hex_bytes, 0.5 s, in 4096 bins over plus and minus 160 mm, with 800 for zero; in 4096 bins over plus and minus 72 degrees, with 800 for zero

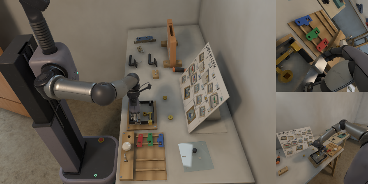R -82 919 742, 0 100 4, -1 4 -100, 61, tips 13 4 105, 20 77 105, 5 78 105, -9 36 47. Base. Camera 1778, -6 70 71, 100 9 0

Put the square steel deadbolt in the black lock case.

8008068E08008008006D28008008007EE7FC7FD800800800800800800800800800
